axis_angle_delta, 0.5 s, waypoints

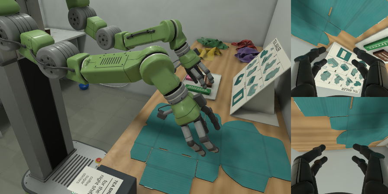R 791 -177 941, 63 9 -77, -6 100 7, 70, tips 18 -43 147, 18 42 146, -18 42 146, -18 -42 146. L 719 170 948, 60 16 -79, -51 83 -22, 70, tips 18 43 147, 18 -43 147, -18 -43 147, -18 43 147. Base. Camera 783 -632 1317, -32 80 -51, 92 39 2

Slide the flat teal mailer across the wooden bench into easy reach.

right position: 0.0 0.1 0.0; rotation: -0.16 -0.99 0.03 0.2; gripper: 7.0; thumb: 0.0 0.1 0.0; index: 0.0 0.0 0.0; middle: 0.0 0.0 0.0; ring: 0.0 0.0 0.0
left position: 5.5 -4.1 -0.8; rotation: 0.33 -0.03 -0.94 29.1; gripper: 7.0; thumb: 0.0 0.0 0.0; index: 0.0 0.0 0.0; middle: 0.0 0.0 0.0; ring: 0.0 0.0 0.0
base: 0.0 0.0 0.0
